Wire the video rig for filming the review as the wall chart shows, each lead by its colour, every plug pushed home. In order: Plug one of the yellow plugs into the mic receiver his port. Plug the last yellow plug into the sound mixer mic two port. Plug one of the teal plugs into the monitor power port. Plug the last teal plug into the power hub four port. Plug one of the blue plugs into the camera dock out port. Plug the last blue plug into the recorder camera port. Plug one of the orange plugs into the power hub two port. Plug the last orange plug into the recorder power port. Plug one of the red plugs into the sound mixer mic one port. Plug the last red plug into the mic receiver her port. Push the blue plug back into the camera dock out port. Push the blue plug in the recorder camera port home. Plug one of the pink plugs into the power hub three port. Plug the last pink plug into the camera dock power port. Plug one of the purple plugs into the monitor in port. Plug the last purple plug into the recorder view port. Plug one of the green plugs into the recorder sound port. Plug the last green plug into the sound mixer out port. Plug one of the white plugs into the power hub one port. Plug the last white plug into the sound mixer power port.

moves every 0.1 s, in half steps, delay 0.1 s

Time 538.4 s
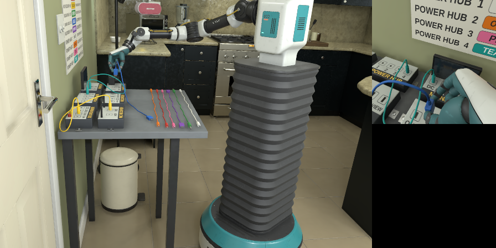C520 R411591683508585448403495477007t515533624i515564625m507545562r489543555l478542551e511541728

R492520489484502495500
R498530494
R503532498
R504532499
R504530499
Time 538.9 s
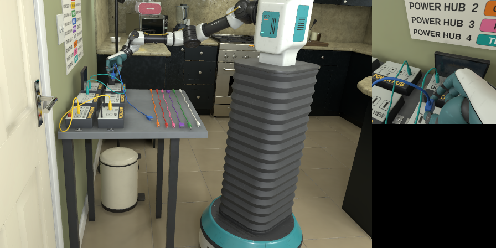C520 R409598681510579440402496478007t515533624i515564625m507545562r489543555l478542551e507548718

R506524491
R508518484
R509506476
R509500473
R509496473
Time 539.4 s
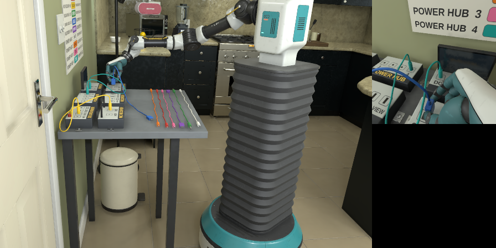C520 R409603678510579440402496478007t515533624i515564625m507545562r489543555l478542551e507550716

R508496474500500500500
R507496482
hold
hold
hold
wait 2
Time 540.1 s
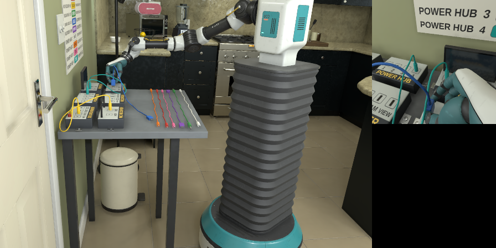C520 R410603674510579440402496478007t515533624i515564625m507545562r489543555l478542551e508552715

R506494498
hold
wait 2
R506496501
R506498501500502500500
R504498502500504500500
